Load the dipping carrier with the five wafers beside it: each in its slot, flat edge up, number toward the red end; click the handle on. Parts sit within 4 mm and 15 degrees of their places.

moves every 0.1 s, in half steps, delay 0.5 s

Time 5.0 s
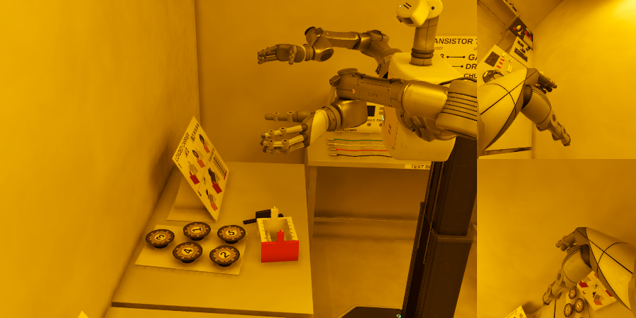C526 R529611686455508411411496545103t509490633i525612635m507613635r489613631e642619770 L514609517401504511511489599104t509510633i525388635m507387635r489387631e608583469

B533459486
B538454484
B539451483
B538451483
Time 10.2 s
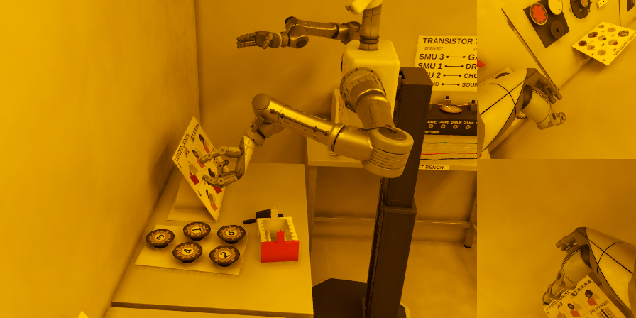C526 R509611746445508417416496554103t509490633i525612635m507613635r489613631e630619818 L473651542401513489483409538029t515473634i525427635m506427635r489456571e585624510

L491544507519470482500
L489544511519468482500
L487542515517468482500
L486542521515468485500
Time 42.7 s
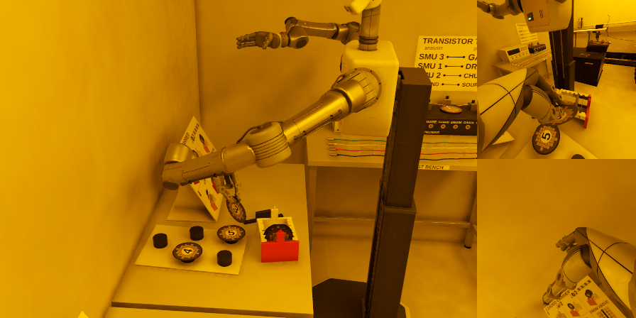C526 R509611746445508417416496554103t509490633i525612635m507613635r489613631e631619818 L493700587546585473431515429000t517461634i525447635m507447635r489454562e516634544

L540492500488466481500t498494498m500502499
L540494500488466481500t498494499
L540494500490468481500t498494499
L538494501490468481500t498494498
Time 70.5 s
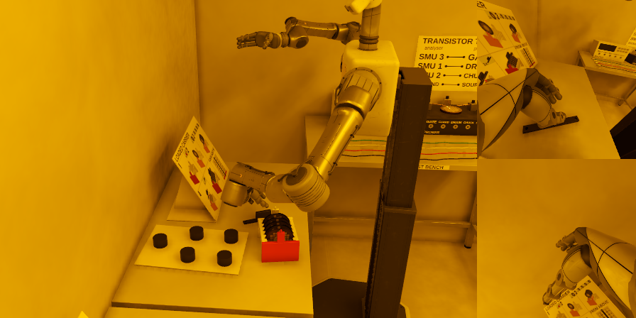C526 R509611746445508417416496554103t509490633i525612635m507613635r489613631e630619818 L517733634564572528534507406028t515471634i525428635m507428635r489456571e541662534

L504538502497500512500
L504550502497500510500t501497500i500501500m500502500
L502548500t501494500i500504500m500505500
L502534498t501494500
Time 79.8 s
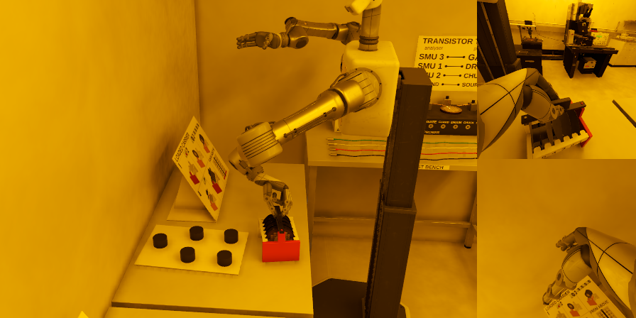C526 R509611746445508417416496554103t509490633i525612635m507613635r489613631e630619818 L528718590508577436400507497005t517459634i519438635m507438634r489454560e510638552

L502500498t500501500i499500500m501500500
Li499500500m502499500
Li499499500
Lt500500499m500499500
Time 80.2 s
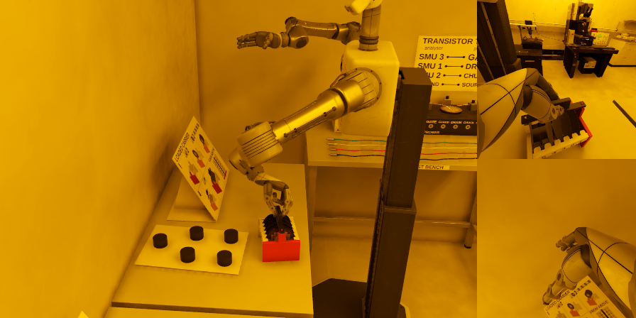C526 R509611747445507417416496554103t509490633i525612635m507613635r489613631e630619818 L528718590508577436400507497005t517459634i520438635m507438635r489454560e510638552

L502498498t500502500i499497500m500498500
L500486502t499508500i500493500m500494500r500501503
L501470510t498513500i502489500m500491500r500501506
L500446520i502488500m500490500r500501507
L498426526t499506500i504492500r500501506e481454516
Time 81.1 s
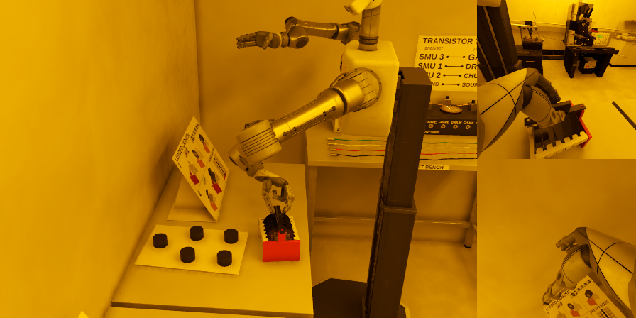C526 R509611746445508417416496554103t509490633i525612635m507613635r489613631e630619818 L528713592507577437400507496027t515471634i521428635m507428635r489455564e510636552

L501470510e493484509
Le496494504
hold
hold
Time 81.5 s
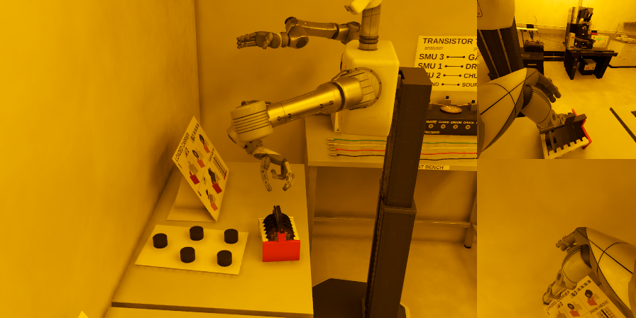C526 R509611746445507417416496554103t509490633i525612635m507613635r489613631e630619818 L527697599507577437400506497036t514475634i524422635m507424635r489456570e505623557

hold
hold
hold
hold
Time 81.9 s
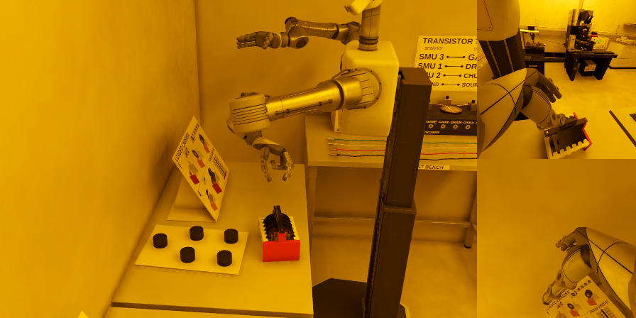C526 R509611746445507417416496554103t509490633i525612635m507613635r489613631e630619818 L526690602507577437400507496035t514475634i526424635m507424635r489456571e504618559

hold
hold
hold
hold
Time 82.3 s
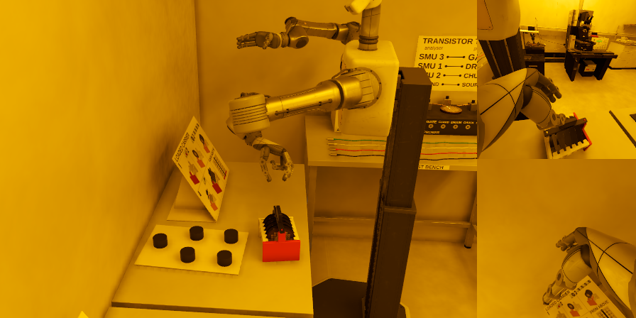C526 R509611746445507417416496554103t509490633i525612635m507613635r489613631e631619818 L526690602508577437400507496035t514475634i526424635m507424635r489456571e504618559

hold
hold
hold
hold
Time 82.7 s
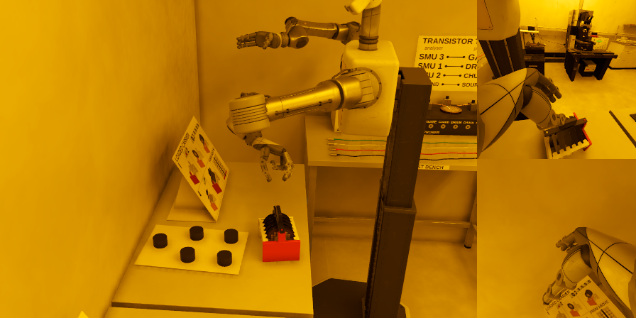C526 R509611746445508417416496554103t509490633i525612635m507613635r489613631e631619818 L526690602508577437400507496035t514475634i526424635m507424635r489456571e504618559

done
